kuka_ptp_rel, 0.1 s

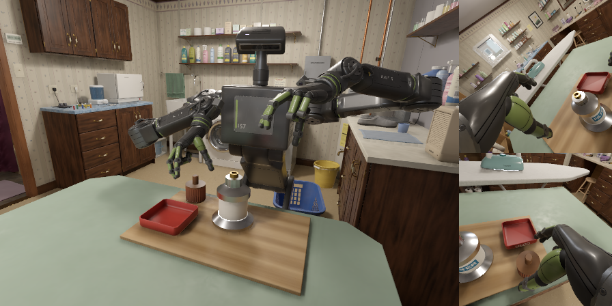R joints 65 32 -63 134 33 -113 122, 437 -76 97, 29 40 -87, 80 -60 -1, 94, tips 15 -8 124, 23 101 125, 6 101 125, -10 40 66, -21 40 59. L joints 124 68 -105 122 81 -38 28, 488 175 245, 40 -24 -89, -71 53 -46, 92, tips 15 7 124, 23 -100 125, 6 -101 125, -10 -40 66, -22 -39 59. Torso joints 315. Base. Camera 1017 256 355, -89 -34 -29, -36 93 2

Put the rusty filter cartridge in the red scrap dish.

R: PTP_REL {A1 0.07, A2 0.62, A3 -2.48, A4 -0.40, A5 -1.00, A6 1.86, A7 1.25}
R: GRIP(86.8)
R: SET_thumb({thumb_x 0.0, thumb_y 5.9, thumb_z 0.0})
R: SET_index({index_x 0.2, index_y -5.3, index_z 0.2})
R: SET_middle({middle_x 0.0, middle_y -5.0, middle_z 0.8})
L: PTP_REL {A1 -0.13, A2 0.03, A3 -0.09, A4 0.08, A5 -0.26, A6 0.13, A7 0.13}
L: GRIP(92.6)
SET_torso({t1 1.3})
